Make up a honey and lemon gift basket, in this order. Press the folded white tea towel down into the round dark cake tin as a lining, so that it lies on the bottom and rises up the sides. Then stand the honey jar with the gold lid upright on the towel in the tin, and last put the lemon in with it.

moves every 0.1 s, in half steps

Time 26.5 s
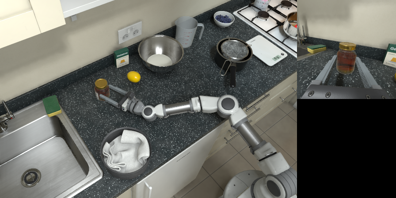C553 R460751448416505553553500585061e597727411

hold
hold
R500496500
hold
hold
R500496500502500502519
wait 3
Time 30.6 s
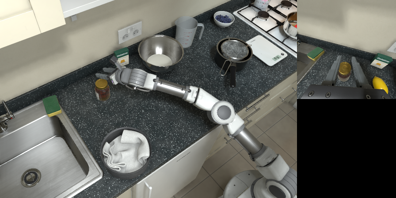C553 R458720450434550556564500576027e579705389

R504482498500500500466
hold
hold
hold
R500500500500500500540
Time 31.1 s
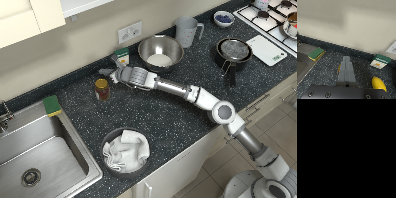C553 R458718450434550556564500576000e579705388

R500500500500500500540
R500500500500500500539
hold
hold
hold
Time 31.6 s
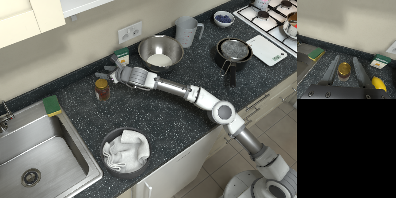C553 R458718450434550556564500576044e579705388

R500510500500500500536
R498530500
R496548502
R494556503
R494556505
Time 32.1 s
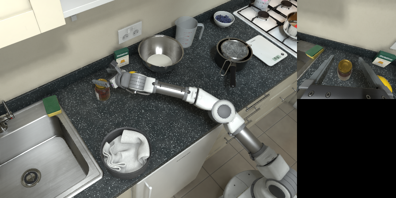C553 R457728450434550556564500576080e581706391

R492560505
R491558507
R489554507
R489544509
R491536509
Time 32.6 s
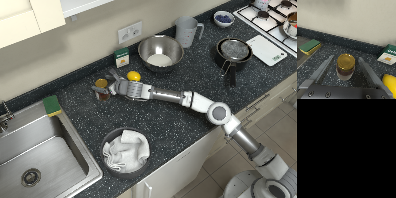C553 R455741452434550556564500576080e579712392

R495524507
R496512502
hold
hold
R500500500500500500460
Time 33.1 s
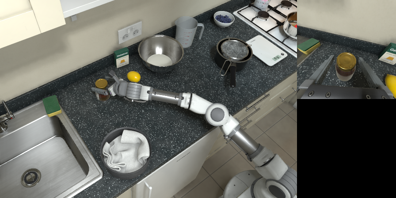C553 R454743453434550556564500576080e578714392

R500500500500500500460
R500500500500500500460
R500500500500500500460
R502500500500502500490
R502500500500502500490
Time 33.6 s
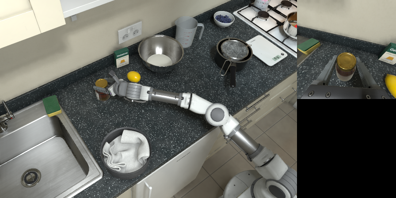C553 R454743453434550556565500576058e578714392

R500500500500500500490
hold
hold
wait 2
R500480500
R502456500
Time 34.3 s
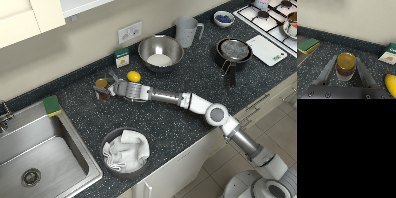C553 R454742453434551556565500576058e577714392

R506428495
R511416491
R517414490
R519418490
R515434491
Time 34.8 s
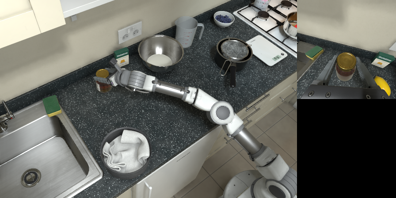C553 R457723451434551556565500576058e579707389

R509452493
R506474495
hold
hold
hold
R511494473500496502500
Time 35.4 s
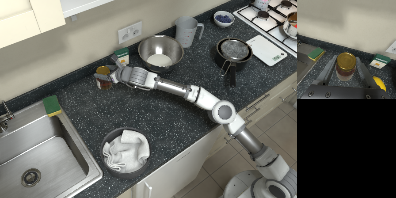C553 R458718450434550556565500576058e580704388

R523492444500490502500
R538490416500486500500
R543492401500484498500
R546492393500482500500
R546492393500482500500e570442497
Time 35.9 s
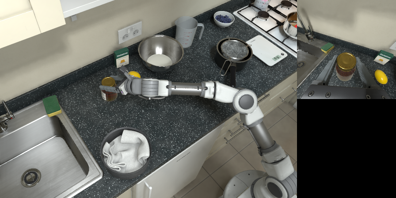C553 R467717430428550548556500583058e598688392

R546492393500482500500
R544490393500482500500
R546488391500482500500
R544490391500482498500
R544490391500482500500
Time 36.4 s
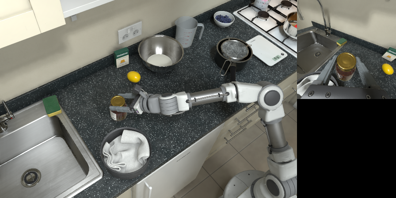C553 R478715403421550537542500591058e613675387

R544490393498482500500e548462473
R544492395498482500500e546466474
R543498400500482500500e542470472
R536522416500486500500
R526548437500490500500
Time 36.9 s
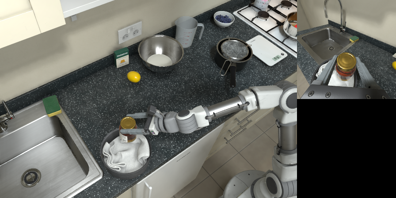C553 R489716378417550524528500596058e623666380

R513570467500494500500
R505574485e480522526
R502566498
R502550498
R502538500
